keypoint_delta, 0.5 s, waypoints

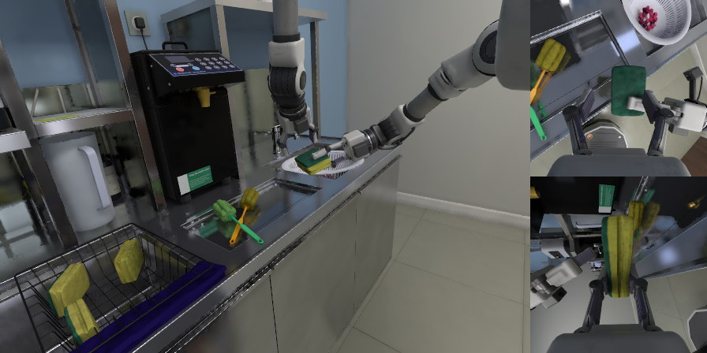R 134 251 758, -95 31 -6, 30 95 8, 26. L 79 202 762, 14 84 52, 92 -30 24, 77. Camera 610, -3 35 94, 100 9 0

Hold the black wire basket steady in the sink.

R525463517515550484525534495 L338545443468533478483514430
